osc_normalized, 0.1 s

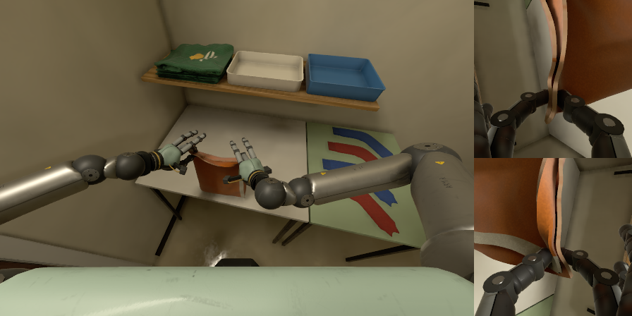R 492 -18 1053, 80 27 -53, 51 17 85, 2, tips 0 -9 145, 23 77 145, 0 10 147, -23 78 145. L 534 171 1053, 64 -55 -54, -41 35 -84, 1, tips 0 11 146, 23 -88 140, 0 -8 147, -23 -77 145. Base. Head 0 53. Camera 129 1 1555, 60 0 -80, 0 -100 0

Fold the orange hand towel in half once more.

[0.045, -0.008, -0.019, -0.001, 0.017, 0.007, 1.00, 0.000, 0.000, 0.000, 0.000, 0.000, 0.000, 0.000, 0.000, 0.000, 0.000, 0.000, 0.000, 0.045, -0.013, -0.016, 0.005, 0.016, -0.002, 1.00, 0.000, 0.000, 0.000, 0.000, 0.000, 0.000, 0.000, 0.000, 0.000, 0.000, 0.000, 0.000, 0.000, 0.000, 0.000, 0.000, 0.000]
